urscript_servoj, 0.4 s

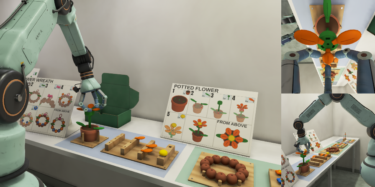R joints -21 35 90 -23 57 66, 507 117 156, 1 -30 -95, 86 -49 17, 43, tips 0 -29 133, 24 14 133, -27 15 133. Torso joints 281. Base. Camera -310 -501 457, 88 42 -21, 44 -90 3
servoj([-0.3579, 0.6026, 1.5669, -0.4098, 0.9862, 1.1471])
rq_move(179)
set_thumb([0.000, -0.029, 0.133])
set_index([0.024, 0.014, 0.133])
set_middle([-0.027, 0.015, 0.133])
set_torso([0.281])
set_base([0.000, 0.000, 0.0000])

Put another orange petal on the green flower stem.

servoj([-0.3587, 0.5894, 1.5646, -0.4060, 1.0003, 1.1408])
rq_move(176)
set_thumb([0.000, -0.030, 0.132])
set_index([0.026, 0.015, 0.133])
set_middle([-0.026, 0.015, 0.133])
